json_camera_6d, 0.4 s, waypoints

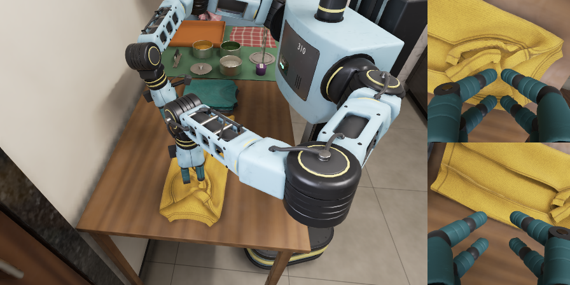R -117 -80 817, 27 62 73, 21 71 -68, 25, tips 18 -21 131, 19 20 131, -19 21 131, -19 -21 131. L -58 89 708, 2 69 72, 21 70 -68, 3, tips 19 10 131, 19 -10 131, -19 -10 131, -19 10 131. Base. Camera 658, -2 -69 -72
{"right": {"position": [-0.117, -0.080, 0.817], "rotation": [0.938, -0.342, -0.059, 0.215, 0.705, -0.676], "gripper": 0.025, "thumb": [0.018, -0.021, 0.131], "index": [0.019, 0.020, 0.131], "middle": [-0.019, 0.021, 0.131], "ring": [-0.019, -0.021, 0.131]}, "left": {"position": [-0.058, 0.089, 0.708], "rotation": [0.978, -0.163, 0.132, 0.209, 0.703, -0.680], "gripper": 0.003, "thumb": [0.019, 0.010, 0.131], "index": [0.019, -0.010, 0.131], "middle": [-0.019, -0.010, 0.131], "ring": [-0.019, 0.010, 0.131]}, "base": [0.000, 0.000, 0.000]}

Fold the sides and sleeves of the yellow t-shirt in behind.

{"right": {"position": [-0.116, -0.080, 0.816], "rotation": [0.938, -0.342, -0.059, 0.215, 0.706, -0.675], "gripper": 0.025, "thumb": [0.018, -0.021, 0.131], "index": [0.019, 0.021, 0.131], "middle": [-0.019, 0.021, 0.131], "ring": [-0.019, -0.021, 0.131]}, "left": {"position": [-0.062, 0.161, 0.687], "rotation": [0.995, 0.057, -0.086, -0.101, 0.724, -0.682], "gripper": 0.004, "thumb": [0.019, 0.009, 0.131], "index": [0.019, -0.010, 0.131], "middle": [-0.019, -0.010, 0.131], "ring": [-0.019, 0.009, 0.131]}, "base": [0.000, 0.000, 0.000]}
